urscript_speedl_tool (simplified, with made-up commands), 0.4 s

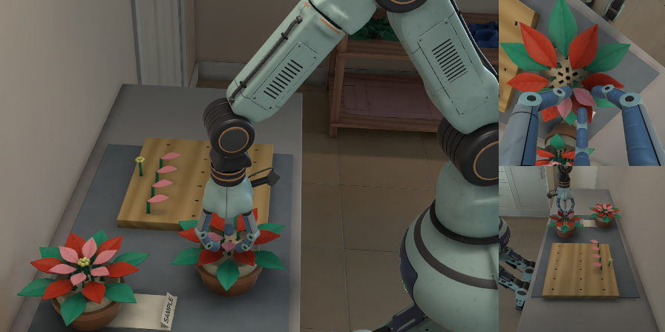R -21 837 925, 0 100 3, -4 3 -100, 36, tips 0 -26 146, 22 13 146, -22 13 146. Base. Camera 976, 1 59 81, 100 -2 0

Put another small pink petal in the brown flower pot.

speedl(in_tool([0.000, -0.002, -0.016, 0.00, 0.00, 0.02]), a=5)
rq_move(190)
set_thumb([0.000, 0.000, 0.000])
set_index([0.000, 0.000, 0.000])
set_middle([0.000, 0.000, 0.000])
set_base([0.000, 0.000, 0.000])
